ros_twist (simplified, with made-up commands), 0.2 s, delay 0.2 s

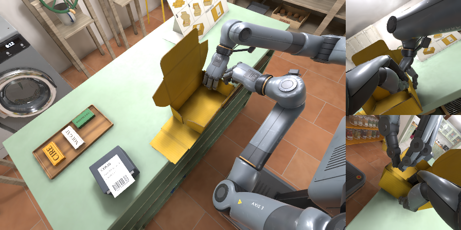R 523 -122 30, -2 -1 -100, -5 100 -1, 7, tips 17 38 121, 25 61 124, 6 61 123, -14 61 120. L 460 -122 116, 46 -19 -87, -89 -2 -46, 0, tips 16 -37 124, 24 -51 124, 6 -51 125, -13 -52 121. Base. Camera 311 339 646, 37 -32 -87, -75 -65 -8

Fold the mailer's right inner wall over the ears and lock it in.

right_twist: {linear: {x: -0.001, y: -0.002, z: -0.001}, angular: {x: 0.00, y: 0.00, z: 0.00}}
right_gripper: {position: 0.000}
right_thumb: {thumb_x: 0.000, thumb_y: 0.000, thumb_z: 0.000}
right_index: {index_x: 0.000, index_y: 0.000, index_z: 0.000}
right_middle: {middle_x: 0.000, middle_y: -0.008, middle_z: -0.004}
right_ring: {ring_x: 0.000, ring_y: 0.000, ring_z: 0.000}
left_twist: {linear: {x: 0.000, y: 0.000, z: 0.000}, angular: {x: 0.00, y: 0.00, z: 0.00}}
left_gripper: {position: 0.000}
left_thumb: {thumb_x: 0.012, thumb_y: -0.070, thumb_z: -0.028}
left_index: {index_x: -0.005, index_y: 0.039, index_z: -0.016}
left_middle: {middle_x: 0.000, middle_y: 0.025, middle_z: -0.013}
left_ring: {ring_x: 0.000, ring_y: 0.000, ring_z: 0.000}
cmd_vel: {linear: {x: 0.000, y: 0.000}, angular: {z: 0.00}}
